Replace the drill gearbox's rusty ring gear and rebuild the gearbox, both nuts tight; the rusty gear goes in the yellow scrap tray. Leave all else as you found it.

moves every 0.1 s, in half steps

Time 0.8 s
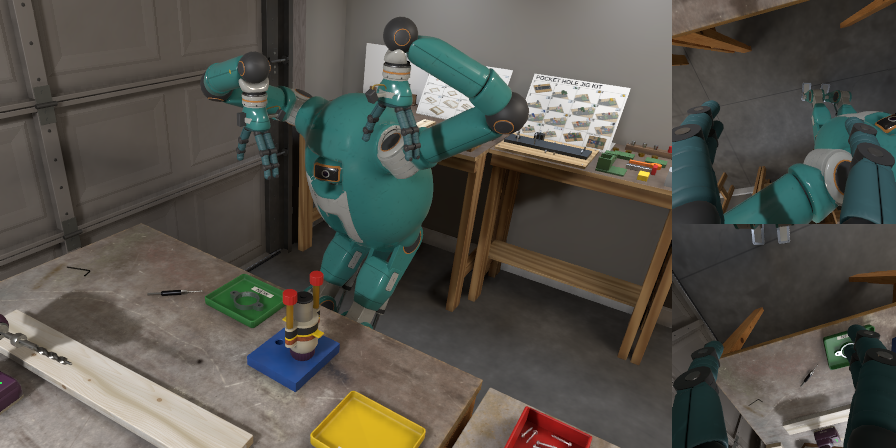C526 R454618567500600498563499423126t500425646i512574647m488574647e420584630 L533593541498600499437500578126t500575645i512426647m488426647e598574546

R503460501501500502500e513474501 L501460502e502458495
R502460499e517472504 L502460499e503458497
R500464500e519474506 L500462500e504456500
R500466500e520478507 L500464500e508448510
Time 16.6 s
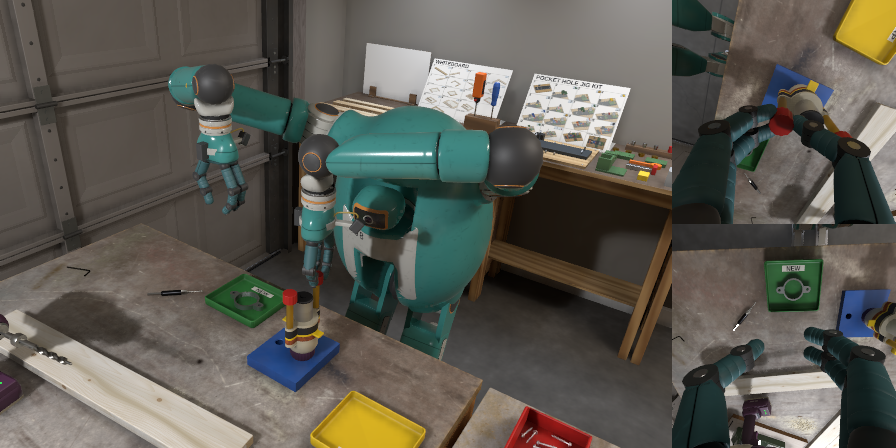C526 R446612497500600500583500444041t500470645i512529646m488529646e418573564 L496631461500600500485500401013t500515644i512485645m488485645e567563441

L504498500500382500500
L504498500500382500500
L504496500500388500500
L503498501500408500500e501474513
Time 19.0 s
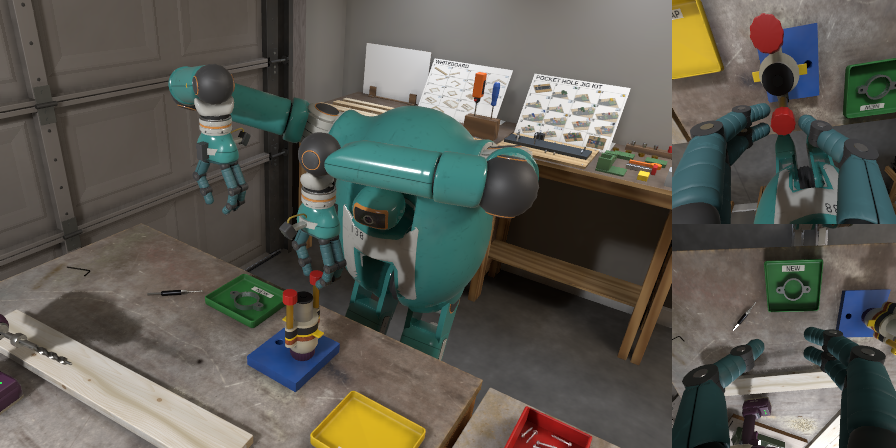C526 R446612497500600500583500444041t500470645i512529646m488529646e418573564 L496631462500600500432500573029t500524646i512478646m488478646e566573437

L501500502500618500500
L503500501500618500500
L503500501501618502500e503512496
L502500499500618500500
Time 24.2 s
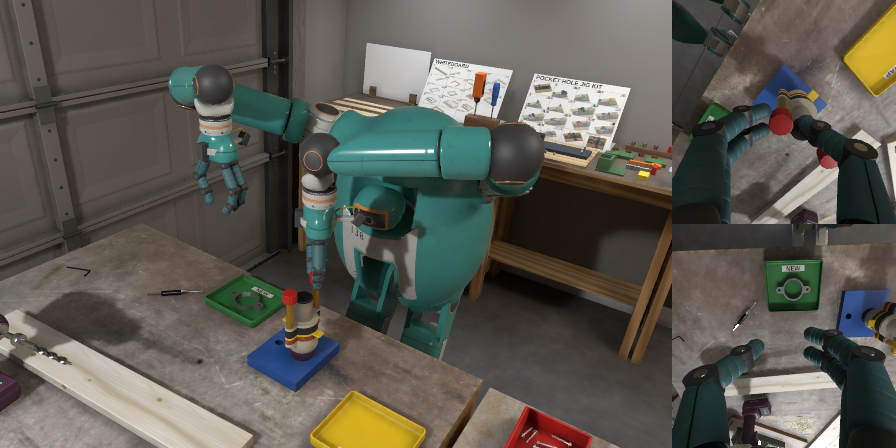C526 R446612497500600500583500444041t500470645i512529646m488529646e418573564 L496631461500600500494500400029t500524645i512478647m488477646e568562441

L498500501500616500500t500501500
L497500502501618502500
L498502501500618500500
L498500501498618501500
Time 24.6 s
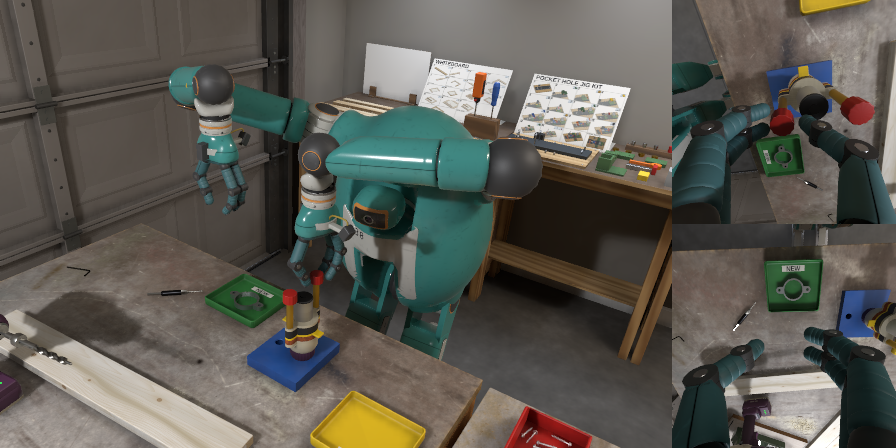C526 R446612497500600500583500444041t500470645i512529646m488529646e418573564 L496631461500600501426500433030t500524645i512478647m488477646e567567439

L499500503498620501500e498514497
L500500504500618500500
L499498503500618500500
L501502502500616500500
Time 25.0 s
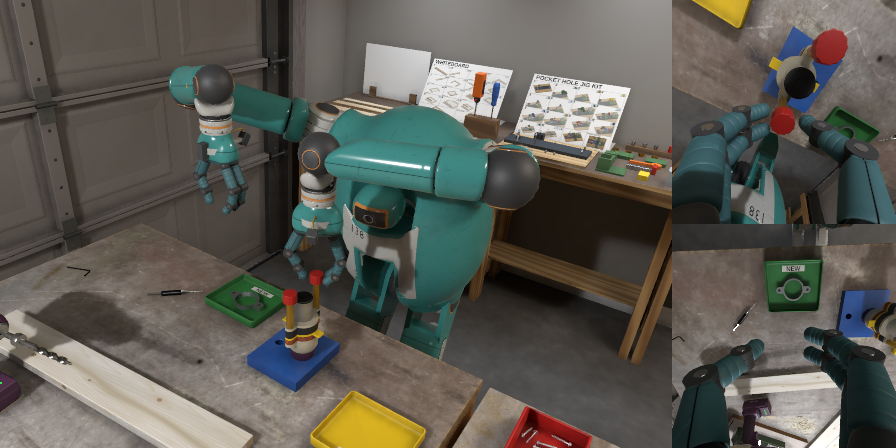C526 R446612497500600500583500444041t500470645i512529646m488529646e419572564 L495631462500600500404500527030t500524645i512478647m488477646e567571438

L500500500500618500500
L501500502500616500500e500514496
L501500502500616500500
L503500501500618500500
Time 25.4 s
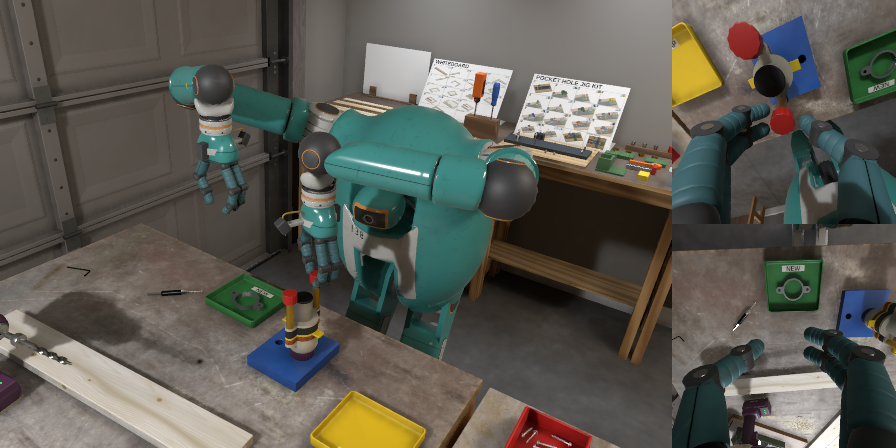C526 R446612497500600500583500444041t500470645i512529646m488529646e419572564 L496631462500600500460500592030t500524645i512478647m488477646e566575437

L503500501500618500500
L503500501500618500500
L502500499500618500500e501510497
L500500500500616500500
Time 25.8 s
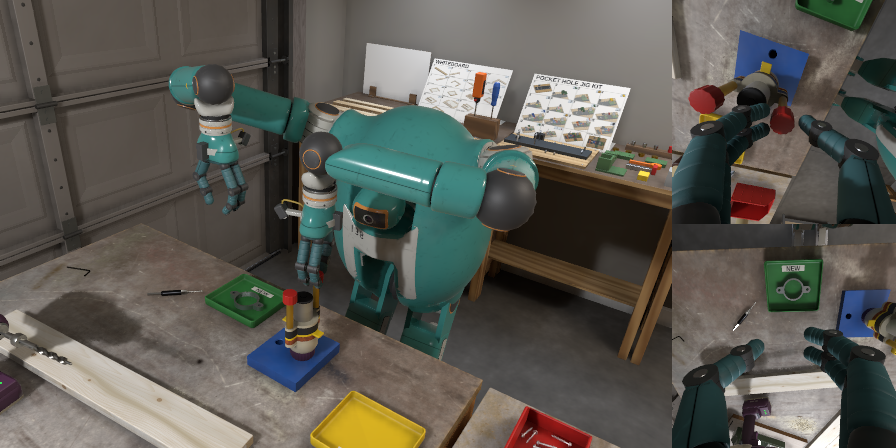C526 R446612497500600500583500444041t500470645i512529646m488529646e419572564 L496631462500600500536500593030t500524645i512478647m488477646e566578436

L502500499500616500500
L502502499500618500500
L499500498501618502500
L501500497500614500500t500496500i500504500m500503500
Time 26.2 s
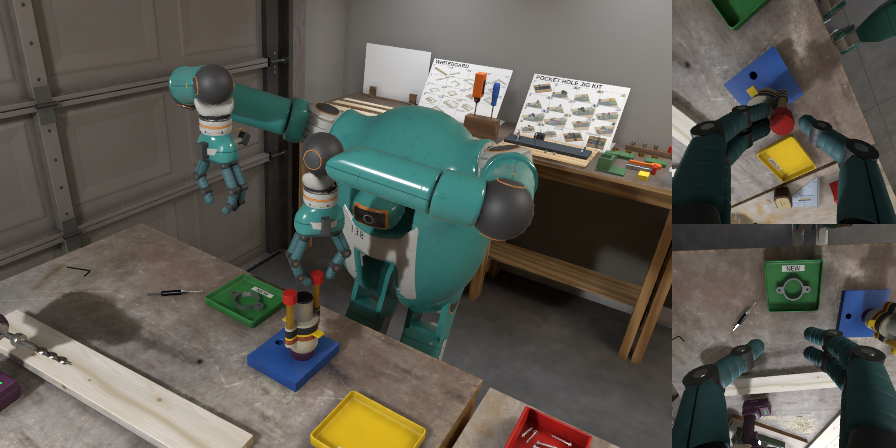C526 R446612497500600500583500444041t500470645i512529646m488529646e419572564 L496631462499600501598500520029t500524645i512478647m488477646e566582435

L501498497500600500500t500495500i500505500m500504500e499504498
L500500500500576500500t500495500i500505500m500504500
L500500500500544500500t500495500i500505500m500504500
Lt500495500i500504500m500504500
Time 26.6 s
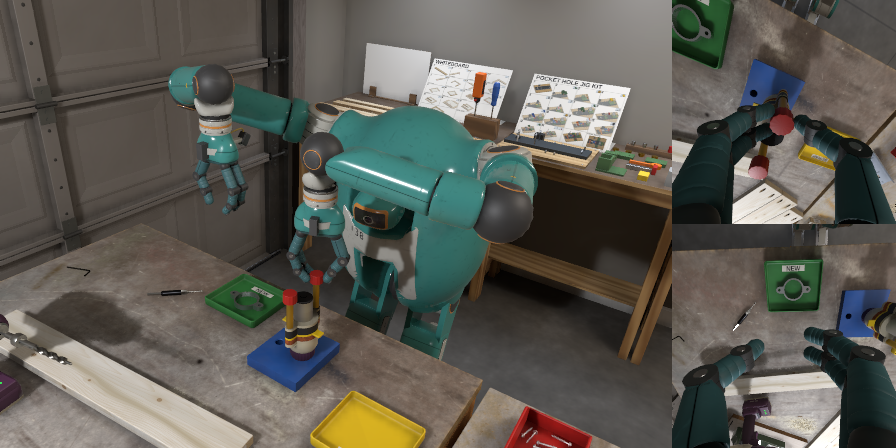C526 R446612497500600500583500444041t500470645i512529646m488529646e418573564 L496631462500600501597501474019t500518646i512483647m488482646e566583435

L500500500500502500500t500499500i500501500m500504500
Lt500496498i500504498m500502499
L500500500500494500500t500489495i500509496m500507497
L500500500500470500500t500486494i500511496m500509496
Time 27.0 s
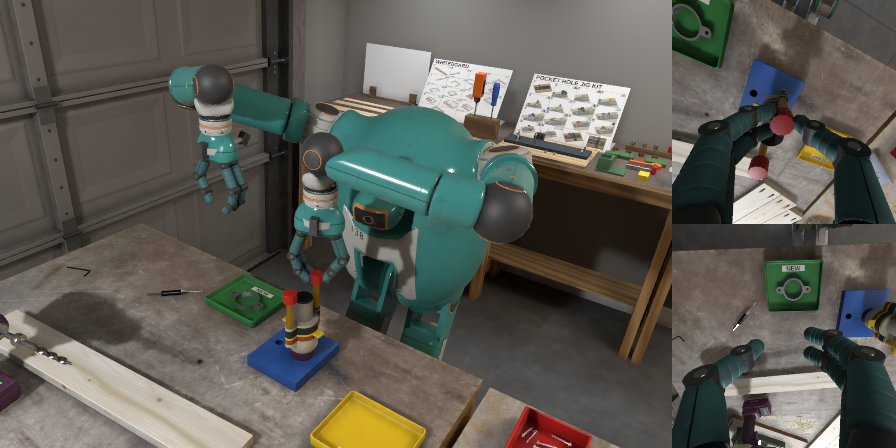C526 R446612497500600500583500444041t500470645i512529646m488529646e418573564 L496631462500600501598500478016t500517645i512484646m488483646e566583435

L500500500500440500500m500509497
L500498500500410500500t500487495m500509497
L500498500500392500500i500510497
L498500501500384500500t500486495m500510497
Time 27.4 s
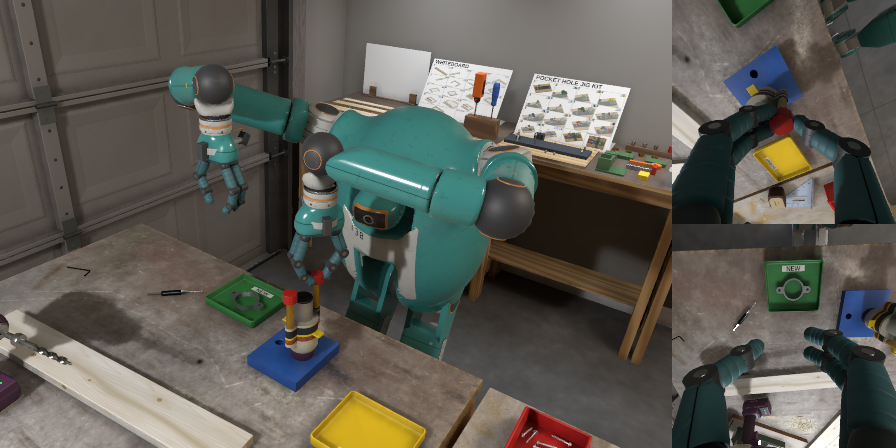C526 R446612497500600500583500444041t500470645i512529646m488529646e418573564 L496631462499600500589500546015t500516645i512484646m488484646e566582435

L498498501500382500500t500485493i500512495m500511496e502480503
L498498501500382500500t500483493i500513495m500512496
L498500501500382500500
L500500500502382499500t500482492i500514495
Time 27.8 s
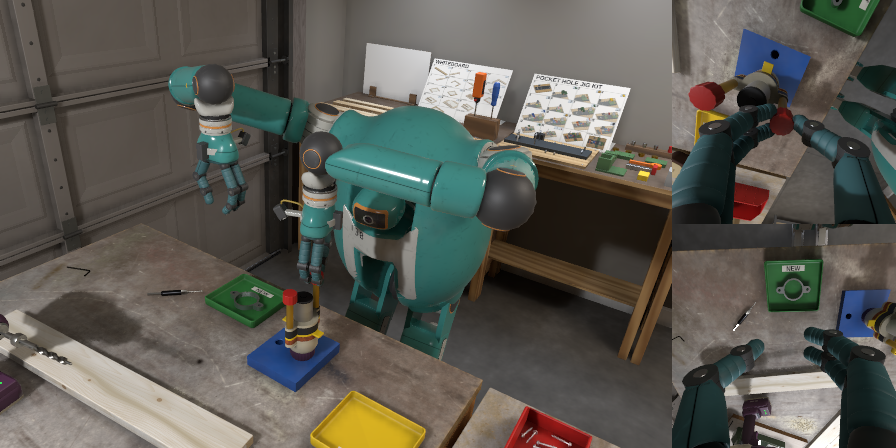C526 R446612497500600500583500444041t500470645i512529646m488529646e418573564 L496631463499600500519500598015t500516645i512484646m488484646e566578436

L499498498502382499500m500513495
L499498498500384500500e501478506
L499500498500382500500
L499500498500382500500
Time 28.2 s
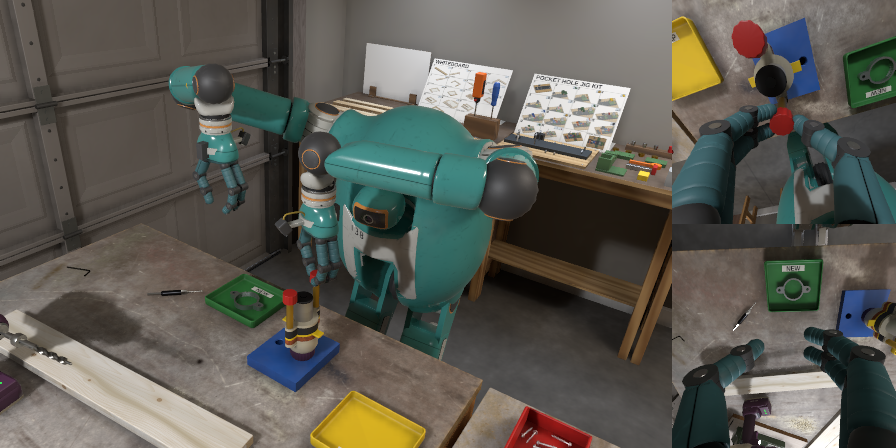C526 R446612497500600500583500444041t500470645i512529646m488529646e419572564 L495631462499600500436499577015t500516645i512485646m488484646e566574437

L499498498500382500500
L501498497500382500500
L501500497502382499500e504476507
L502500499502382499500
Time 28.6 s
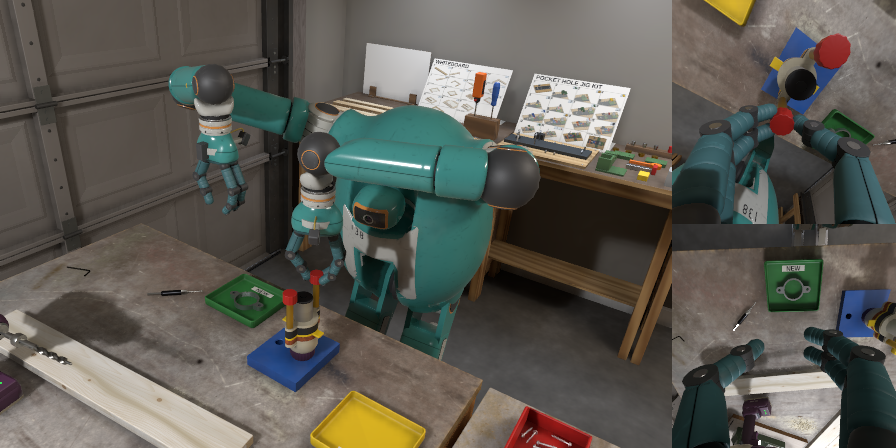C526 R446612497500600500583500444041t500470645i512529646m488529646e419572564 L495631462500600501400500499014t500516645i512485646m488484646e567570438

L502498499500382500500
L502500499500382500500
L502500499500382500500
L502498499500384500500
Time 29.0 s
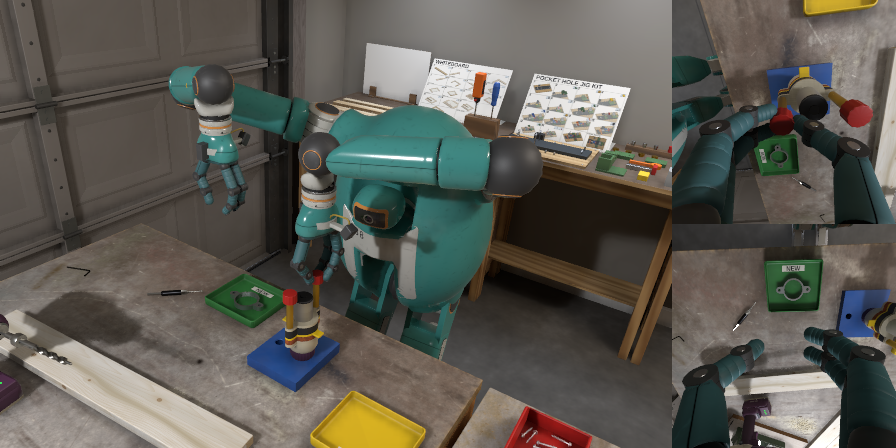C526 R446612497500600500583500444041t500470645i512529646m488529646e419572564 L495631461499600500438500421014t500516645i512485646m488484646e567566439

L502498499500382500500e503474510
L502500499502384499500
L503498501502384499500
L503498501500382500500
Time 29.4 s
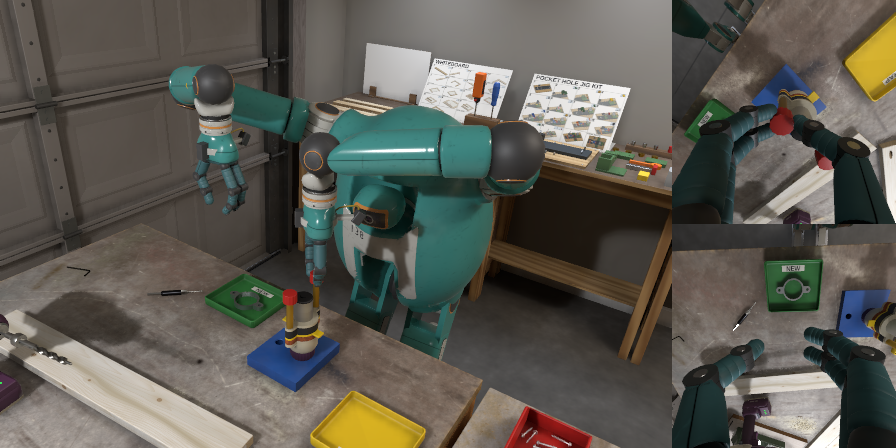C526 R446612497500600500583500444041t500470645i512529646m488529646e419572564 L496631461500600501521501402014t500516645i512485646m488484646e568561441

L503500501500384500500
L503500501500400500500e501472513
L502500499500422500500t500487494i500510496m500510496
L502500499500456500500t500495498i500504499m500503499
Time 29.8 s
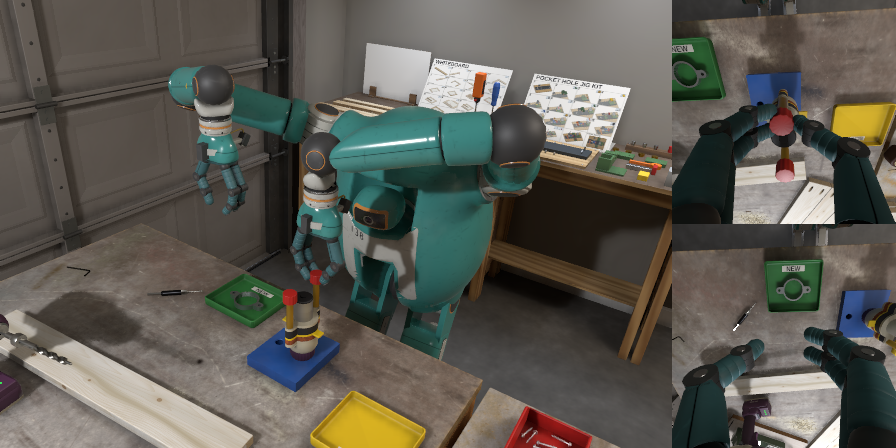C526 R446612497500600500583500444041t500470645i512529646m488529646e418573564 L496631462499600500575501434015t500516645i512485646m488484646e568556444

L500498500500492500500t500501500i500499500m500499500
L499500498500528500500t500502500i500498500m500498500
L499500498500562500500t500503500i500497500m500497500
L499500498500590500500t500504500i500497500m500496500
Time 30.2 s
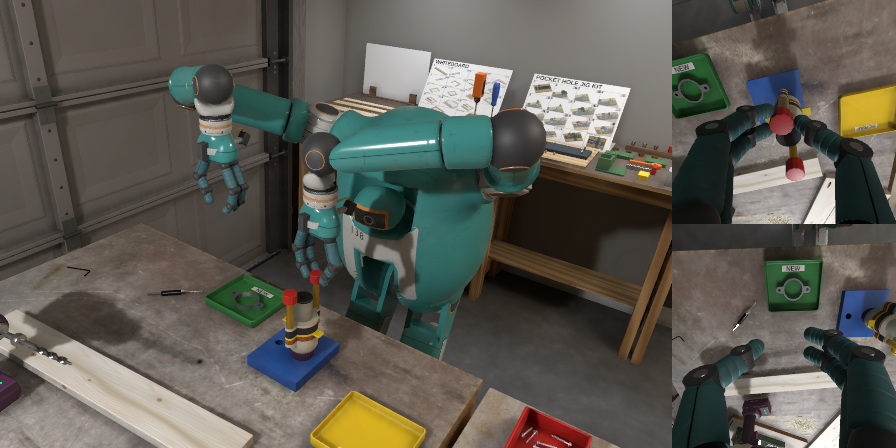C526 R446612497500600500583500444041t500470645i512529646m488529646e418573564 L496630462499600501555501417021t500519645i512481647m488481646e568557443

L499500498500608500500t500505500i500495500m500495500
L497500499500616500500i500496500m500497500
L498500501498616501500
L498500501498618501500e497518495
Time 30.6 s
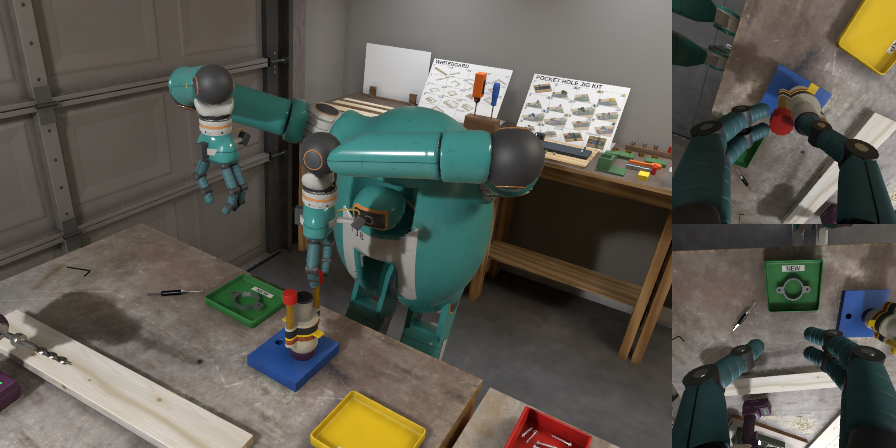C526 R446612497500600500583500444041t500470645i512529646m488529646e418573564 L496630461499600500473500404029t500523645i512477647m488477646e568563440

L498500501500618500500
L497500504500620500500
L499504503500618500500
L498500501500616500500
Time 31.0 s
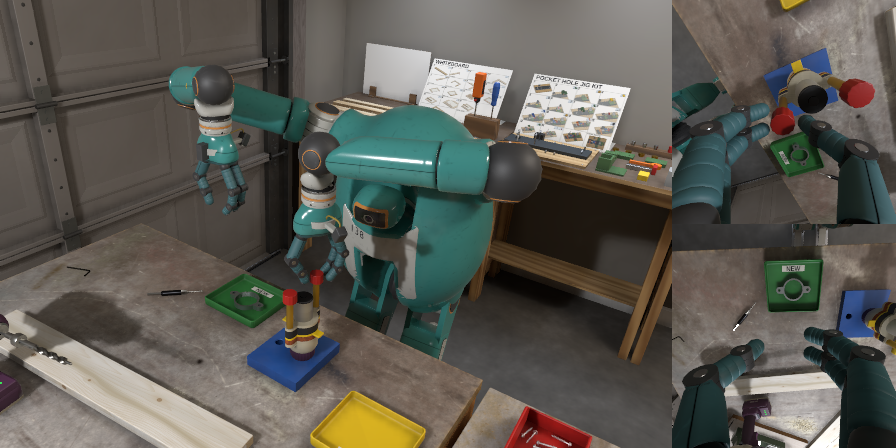C526 R446612497500600500583500444041t500470645i512529646m488529646e419572564 L495630462500600501413500451029t500524645i512477647m488477646e567568439

L498500501498618501500e497514495
L499500503500616500500
L502498503500618500500
L501498502501618502500
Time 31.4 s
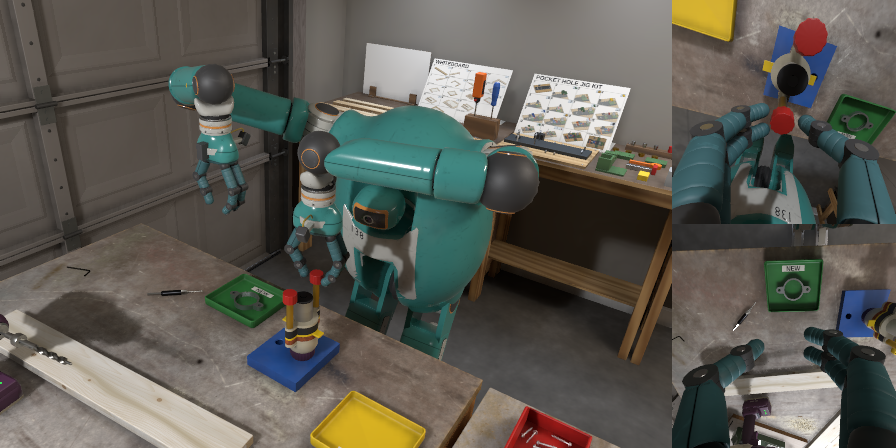C526 R446612497500600500583500444041t500470645i512529646m488529646e418572564 L495630462500600500407500537029t500524645i512477647m488477646e566572438

L501500502500618500500
L501502502500618500500e498512497
L501500502500618500500
L502500499498616501500
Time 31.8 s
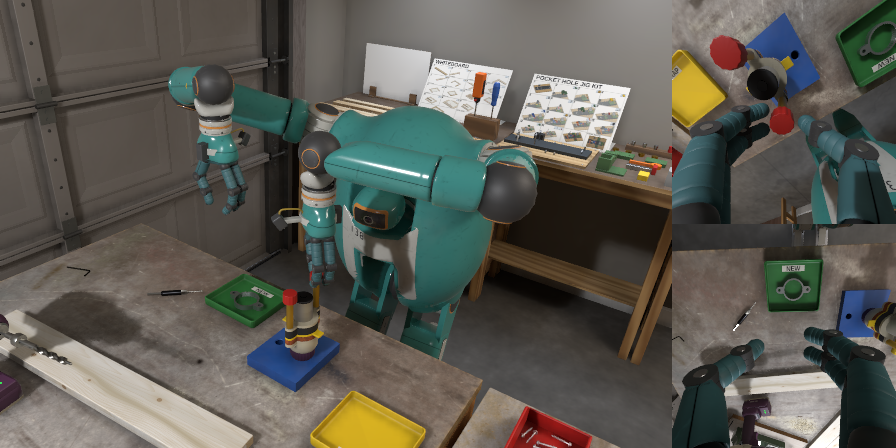C526 R446612497500600500583500444041t500470645i512529646m488529646e418573564 L496630462500600500482500598029t500524645i512477647m488477646e566576437

L502500499498616501500
L503500501500618500500
L502500499500620500500
L502500499500616500500e501510497
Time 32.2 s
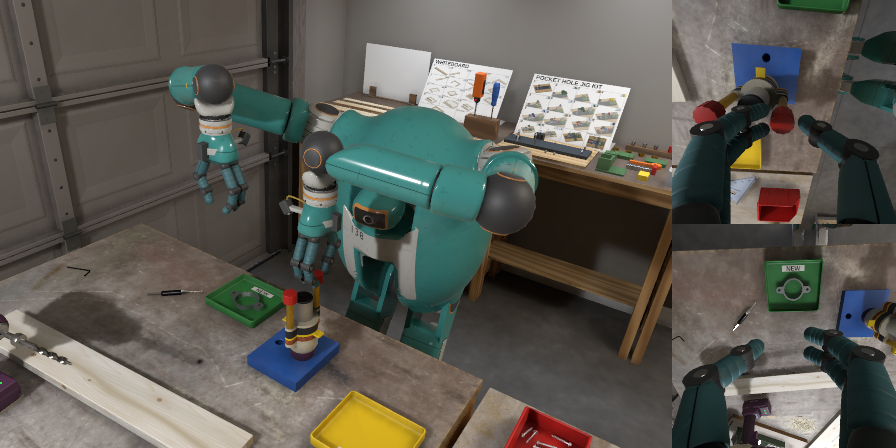C526 R446612497500600500583500444041t500470645i512529646m488529646e418573564 L496630462499600500565500576029t500524645i512477647m488477646e566580436

L500500500500616500500
L501500497500618500500
L501500497500614500500t500497501i500504500m500503501
L499500498500600500500t500496501i500505500m500504501
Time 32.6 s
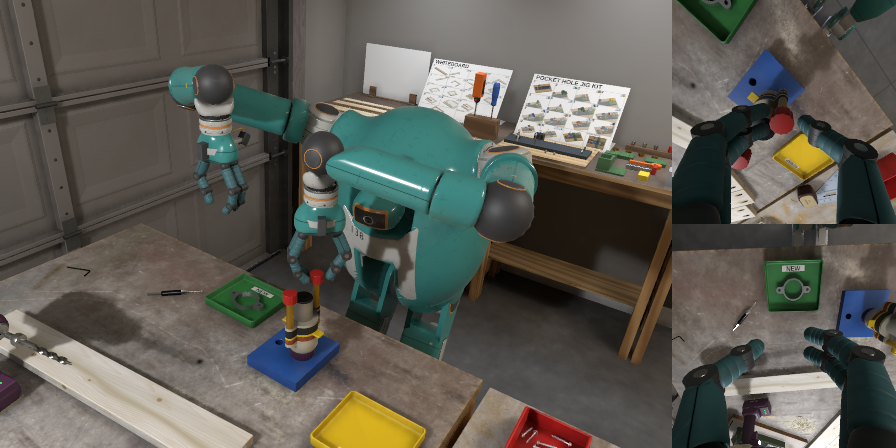C526 R446612497500600500583500444041t500470645i512529646m488529646e418573564 L496630462499600501600501501027t500522646i512478647m488478647e566583435

L500500500500578500500t500495500i500505500m500504500
L500500500500542500500t500494500i500505500m500506500
L500500500500514500500t500498500i500501500m500501500
Lt500494498i500504499m500505499
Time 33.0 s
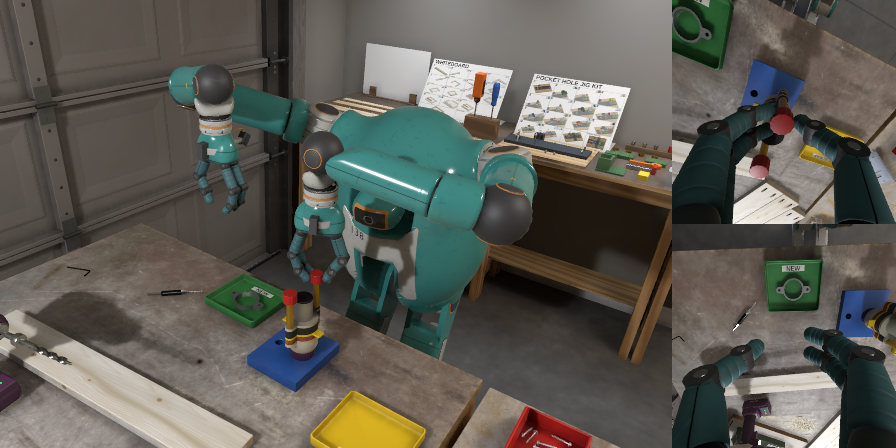C526 R446612497500600500583500444041t500470645i512529646m488529646e418573564 L496630462499600501596501473019t500518646i512482647m488482647e566584435

Lt500487494i500509496m500510496
L500500500500494500500t500481491i500515494m500515494
L500500500500470500500e502488503
L500500500500438500500t500482492m500514495
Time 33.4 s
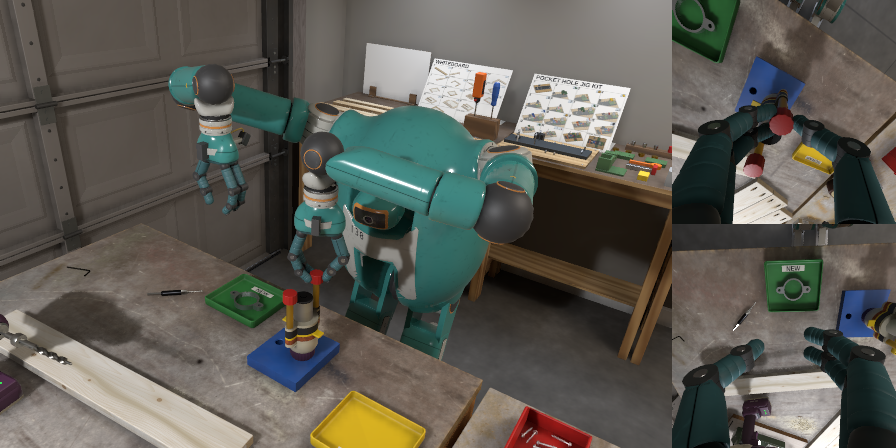C526 R446612497500600500583500444041t500470645i512529646m488529646e418572564 L496630462499600501599501489015t500516645i512484646m488484646e566583435

L498498501500410500500
L498498501500392500500
L498498501500384500500
L498498501500382500500
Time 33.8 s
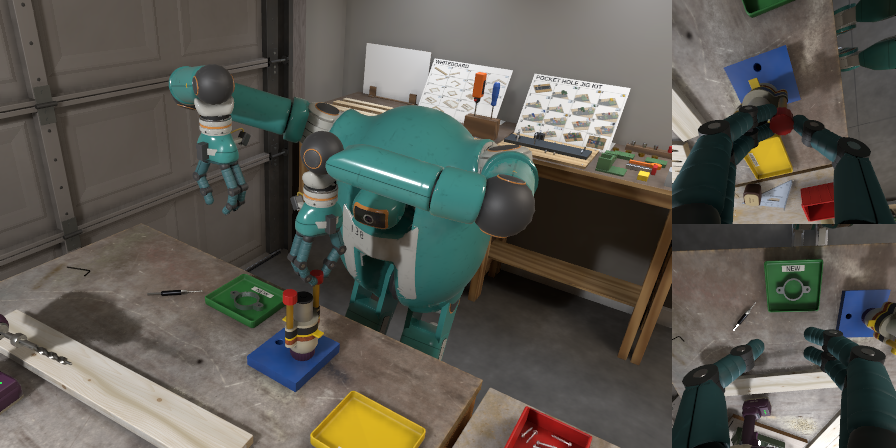C526 R446612497500600500583500444041t500470645i512529646m488529646e419572564 L496630462499600500576500565015t500516645i512485646m488484646e566581436

L498500501500382500500
L498500501502382499500e502480503
L499498498502384499500
L499498498500384500500
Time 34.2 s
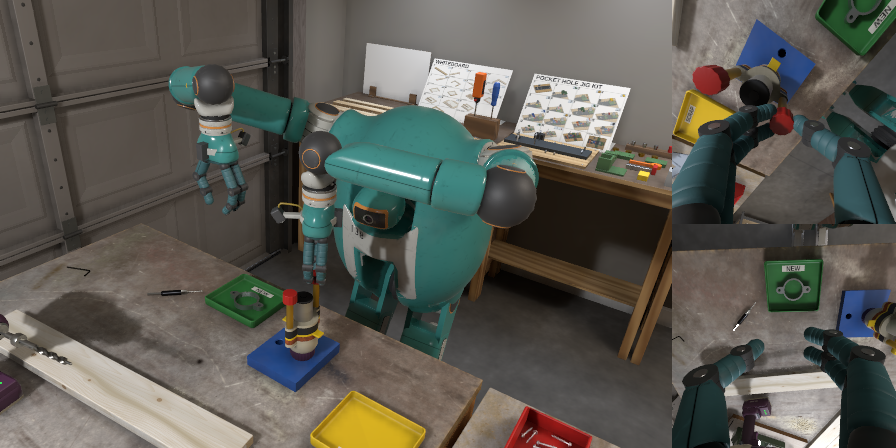C526 R446612497500600500583500444041t500470645i512529646m488529646e419572564 L496630462500600501498499600015t500516645i512485646m488484646e566577436

L499500498500382500500
L499500498500382500500
L499498498500382500500
L499498498500382500500e501476506
